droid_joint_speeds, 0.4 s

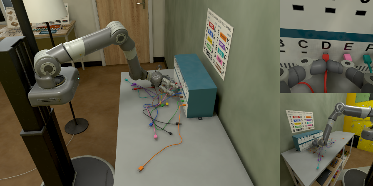R joints -21 72 19 91 59 -76 82, 758 312 72, 94 -4 -35, -3 -100 4, 0, tips 0 -12 159, 30 110 168, 0 8 161, -30 111 168. Torso joints 889. Base. Camera 510 -1015 893, 0 83 -55, 100 -4 -5

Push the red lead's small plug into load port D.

[0.01, 0.01, -0.01, -0.05, -0.02, 0.05, -0.04, 1.00, 0.000, 0.000, 0.000, 0.000, 0.000, 0.000, 0.000, 0.000, 0.000, 0.000, 0.000, 0.000, 0.000, 0.000, 0.000, 0.000]
